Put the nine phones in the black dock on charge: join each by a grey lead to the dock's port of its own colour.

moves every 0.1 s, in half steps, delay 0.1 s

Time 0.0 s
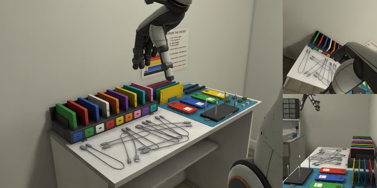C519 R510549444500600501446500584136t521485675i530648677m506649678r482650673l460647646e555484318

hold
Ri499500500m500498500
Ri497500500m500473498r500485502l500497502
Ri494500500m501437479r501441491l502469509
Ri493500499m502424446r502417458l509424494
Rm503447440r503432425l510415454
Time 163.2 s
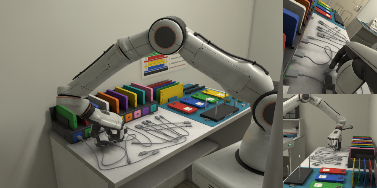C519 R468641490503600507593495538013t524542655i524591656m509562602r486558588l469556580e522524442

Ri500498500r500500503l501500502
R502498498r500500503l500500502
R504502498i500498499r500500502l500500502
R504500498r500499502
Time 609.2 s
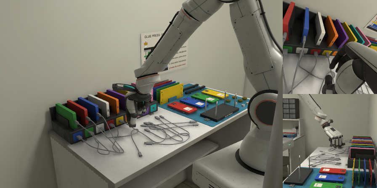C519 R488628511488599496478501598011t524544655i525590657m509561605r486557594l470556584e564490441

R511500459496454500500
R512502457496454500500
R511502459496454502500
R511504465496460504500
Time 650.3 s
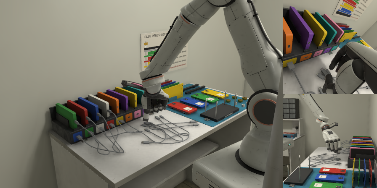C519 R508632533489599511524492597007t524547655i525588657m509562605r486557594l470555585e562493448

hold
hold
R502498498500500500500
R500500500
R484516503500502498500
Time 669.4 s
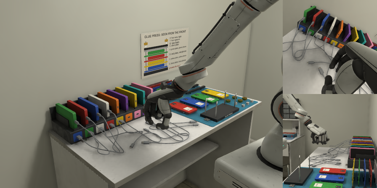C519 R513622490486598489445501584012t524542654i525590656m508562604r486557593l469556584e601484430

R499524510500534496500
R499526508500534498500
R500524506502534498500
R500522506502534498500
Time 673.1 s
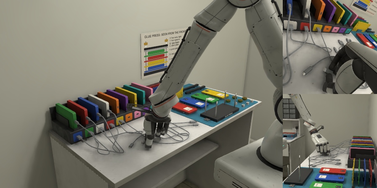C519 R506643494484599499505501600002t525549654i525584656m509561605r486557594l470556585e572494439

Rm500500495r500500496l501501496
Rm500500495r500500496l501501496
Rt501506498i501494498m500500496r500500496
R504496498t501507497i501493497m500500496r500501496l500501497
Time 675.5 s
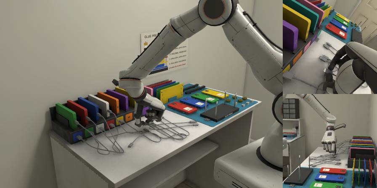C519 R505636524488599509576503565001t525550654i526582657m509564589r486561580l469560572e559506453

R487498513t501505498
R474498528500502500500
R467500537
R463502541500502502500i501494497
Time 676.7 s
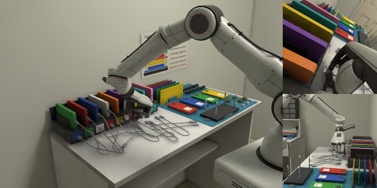C519 R492637537488599509577504564001t525550654i526582657m509564589r486561580l469560572e551518460

hold
R498498504
R493498509
R491498513502498502500
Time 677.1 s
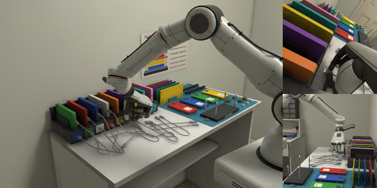C519 R492637537488599509577504564002t524550654i526582657m509564589r486561580l469560572e551518460

R493496513
R495496510
R495498508
R498500506
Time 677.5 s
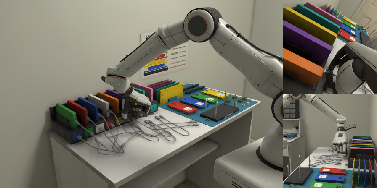C519 R490637540487599510576504564002t524550654i526582657m509564589r486561580l469560572e551519461

R498498504
hold
R500496502t502507497
Rt502508497i501492497
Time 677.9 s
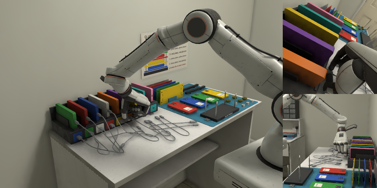C519 R489637541487599510576504564002t524550654i526582657m509564589r486561580l469560572e550520461

Rt502509496i501491496
Rt502510496i502490495
Rt502512495i502489494
R498498504
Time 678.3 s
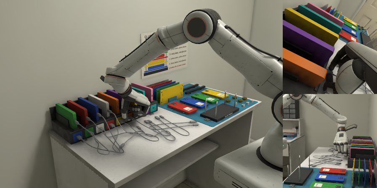C519 R489637541487599510576504564001t524550654i526582657m509564589r486561580l469560572e550520461

R493498507i502488494
R495498508500498500500t503512495
hold
R498496504
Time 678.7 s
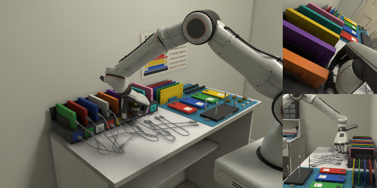C519 R489637542487599510576504565001t522551654i526582657m509564589r486561580l469560572e550521462

hold
hold
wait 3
Rt505516493i503484492m500500501
R496498506t506525487i505476485r500500501l501499501
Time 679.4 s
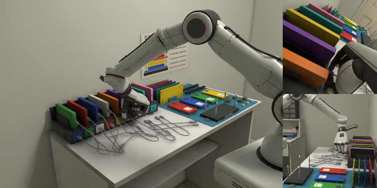C519 R488637542487599510576504565001t522551654i525582657m509564589r486561580l469560572e550521462

R493498507500502500500t507528484i506473482r499500500
R491498509t507529484i506472482
R489498509m500500499l500500499
R489498509t509527485
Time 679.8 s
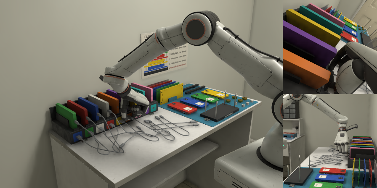C519 R488637543487599510577504564000t521552654i526581657m509564590r485561580l469559573e549522462

R487498511500500500500t508527485
R485496513
R485498515
R487498513
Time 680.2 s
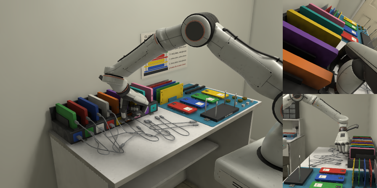C519 R487637543487599510578504563000t519553653i526582657m509564589r485561580l469559572e549523463

hold
R500498500
hold
R498498500500500500500
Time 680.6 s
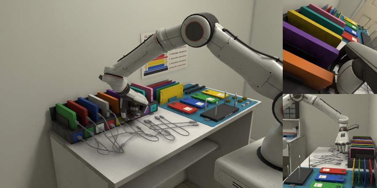C519 R487637543487599510577504563000t518553653i526581657m509564589r485561580l469559572e549523463

hold
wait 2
R496496500t505515493i503484491
Rt500501499i500498499
R498498498t500499500i500501500
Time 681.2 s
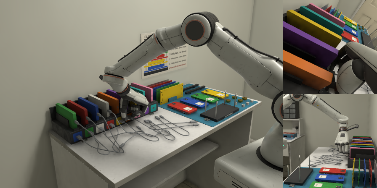C519 R487637543486599510578504563000t518553653i526582657m509564589r485561580l469559572e549523463

R500498496t501498500i500501500
Rt501498500i500501499
Rt500497500i500501499
R504498494502498502500t500496500i500502499
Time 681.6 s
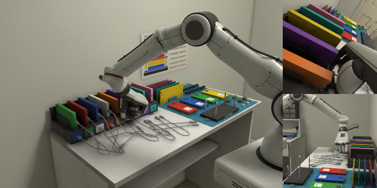C519 R487637543487599510577504563003t519551653i526585657m509564589r485561580l469559572e549522462

R511498491504496504500t500498500
R517500483507494509500i500501500
R522502480509494513500
R520502481511492517500r501500500l499500500
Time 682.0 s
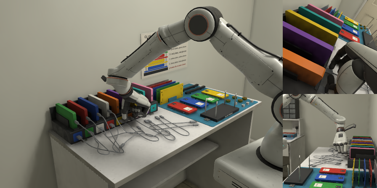C519 R489638540482597513575505566006t518548653i526587657m509564589r485561580l469559572e551518461

R513500487511492517500
R511502491509492515500
R509502493509492515500m500500502r500499501l501499501
R506500494t502499501m500499504r499499502l502499503
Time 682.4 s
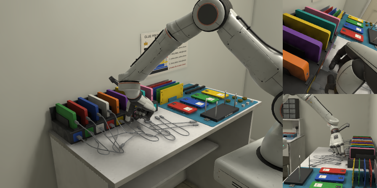C519 R490638538469593519570509571006t518548653i526587657m509564589r486561580l467559572e556511457

Rt504499501m500499508r499498506l502498504
Rt504499501i499500500m500500508l502498508
Rt503499501m500500509r501496506
Rm500499507r501497505l500500503
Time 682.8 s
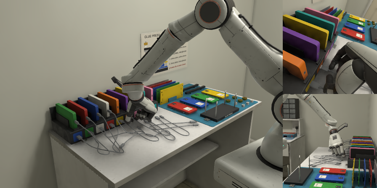C519 R491638538467592520569509572007t522547654i525587657m509563598r485558586l470556579e558509456

Rt501499500m500499505r500498504l500500503
R502498500500500502500t501505500i501495500m500500504r499501505l501500504
R504498500
R506498502i501494500
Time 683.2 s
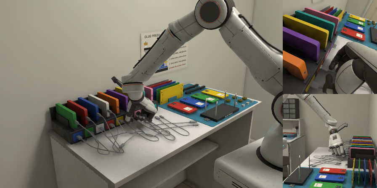C519 R491638538466592520569510572004t524549655i525585657m509561605r486556592l470556584e558509456

R504500502t500503500i500496500
R504500502500502502500
R504500502t500500499i500497498m500500499
R502498504t501505497i501492496m500500496r500501497l500500497
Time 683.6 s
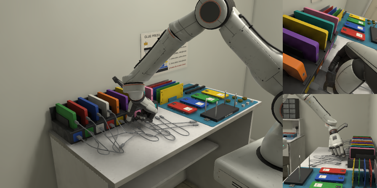C519 R491638538466592520569511571000t524552655i526581657m509562606r486557594l470556585e558509457

R498498506t501509495i502489494m500499495r500500496l500500496
R494496506t501508496i501492496m500500495r500500496l501500496
R491494507t501507497i501493497m500500495r500500496l501501496
R487494509t502506498m500500496r500501496
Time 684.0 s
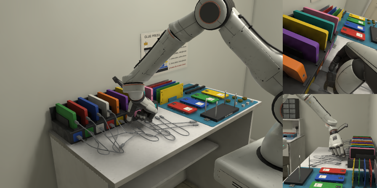C519 R491639539466592520570511571000t524554653i526578655m509561600r486557589l470556581e558510457

R487494511t502505498i501494498m500500496r500501496l501501497
R485494511i501495498m500500496r500501496l500501497
R481494513t502503499i501496499m500500496r500501496l500501497
Rm500500496r500501496l500501497
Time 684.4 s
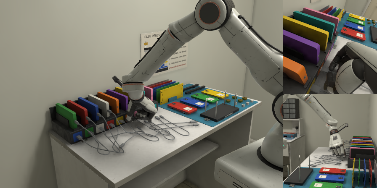C519 R491639540466592520570511571000t524554654i526578655m509562594r486558584l470558576e558510457

R485494511t501502499i500496500m500501497l500501497
R485494511m500502498r499502498
Ri501497499
Rm500501500l501500500
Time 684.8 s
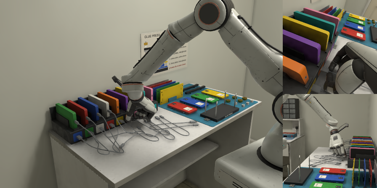C519 R490639540466592520570511571000t524553654i526578656m509563590r486559581l469559573e557511458

R490496505t501500500i500499500m500500502r500501501l501499501
R498496496t500492502i499508501m500500503r500500505l502497504
R503494492t500484503i498518501m500498510r501496507l501497508
R507492493t499482501i497520501m500499507r500498509l500498506
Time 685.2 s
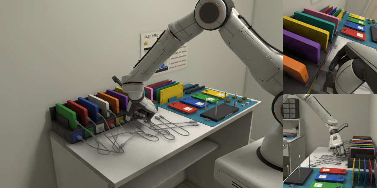C519 R490638539465591520570511571003t524549655i526583656m509563593r486559584l470557576e558510457

R515486487m499499511
R524476482i499505500r500501505l500500502
R530466476t500498499r500500503l501500502
R530462474l501500503
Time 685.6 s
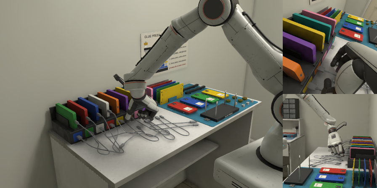C519 R493635536465592520569511571026t523534655i523600656m509561605r486558592l469556582e560507455

R535456469500500498500
R541450461l500500502
R544442457
R543440459
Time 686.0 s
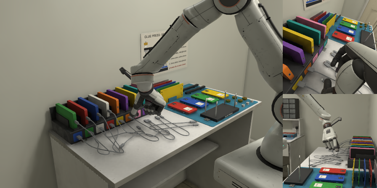C519 R501625529466592520569510572027t523533654i523600656m508561606r486557594l470556584e568498449

R539444463
R532456470498500500500
R522472482
R511486491
